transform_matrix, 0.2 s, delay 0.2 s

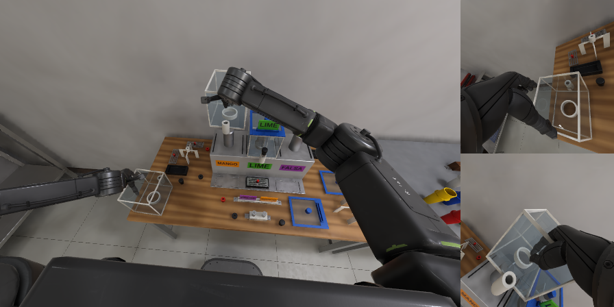R 627 64 500, 26 5 -96, 95 17 26, 0, tips 13 35 103, 17 46 105, 2 42 104, -10 40 102, -23 41 91. L 401 430 254, 0 0 -100, -80 -60 0, 81, tips 13 10 103, 18 -89 104, 3 -90 105, -11 -90 102, -24 -88 86. Base. Head 5 52. Camera 131 9 845, 61 5 -79, 8 -100 0
right matrix: -0.181 0.949 0.259 0.627 0.984 0.174 0.049 0.064 0.001 0.264 -0.964 0.500; gripper: 0.000; thumb: 0.013 0.035 0.103; index: 0.017 0.046 0.105; middle: 0.002 0.042 0.104; ring: -0.010 0.040 0.102; little: -0.023 0.041 0.091
left matrix: 0.604 -0.797 0.000 0.401 -0.797 -0.604 0.001 0.430 -0.001 -0.001 -1.000 0.254; gripper: 0.081; thumb: 0.013 0.010 0.103; index: 0.018 -0.089 0.104; middle: 0.003 -0.090 0.105; ring: -0.011 -0.090 0.102; little: -0.024 -0.088 0.086
base: 0.000 0.000 0.000
head: 0.079 0.904

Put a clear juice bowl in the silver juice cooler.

right matrix: -0.157 0.951 0.268 0.629 0.988 0.151 0.042 0.063 -0.001 0.271 -0.963 0.483; thumb: 0.016 0.074 0.074; index: 0.016 0.022 0.091; middle: 0.005 0.031 0.098; ring: -0.009 0.035 0.099
left matrix: 0.603 -0.797 0.000 0.400 -0.797 -0.603 0.001 0.430 -0.001 -0.001 -1.000 0.254
